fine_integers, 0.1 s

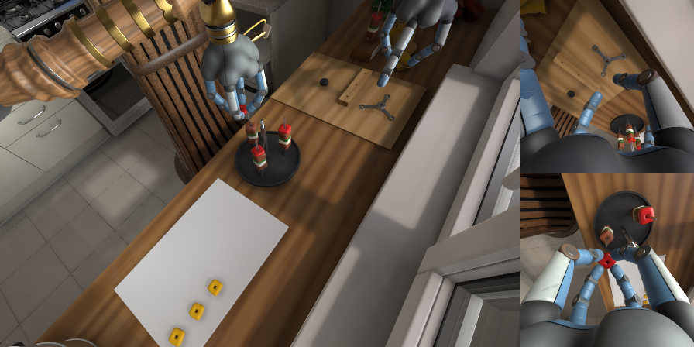R 496 -65 208, 0 -1 -100, 73 -68 1, 26, tips 0 -23 178, 23 0 178, 0 23 178, -23 0 178. L 675 368 198, 0 0 -100, 98 20 0, 36, tips 0 28 179, 146 0 157, 0 -28 179, -146 0 157. Camera 904 -294 637, -44 26 -86, 66 74 -11
49550,-6528,20794,28744,12481,-35,2644,0,-2305,17759,2268,-1,17774,-45,2299,17797,-2331,-20,17773,67530,36760,19791,19856,24293,16,3615,0,2803,17919,14570,-8,15740,20,-2772,17897,-14590,12,15734

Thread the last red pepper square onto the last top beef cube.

49469,-6314,20836,28771,12501,-32,1169,0,-1709,17476,1411,-13,17371,-20,1339,17297,-1350,9,17279,67523,36723,19808,19856,24293,20,3593,0,2794,17920,14578,-8,15730,20,-2780,17905,-14599,13,15724
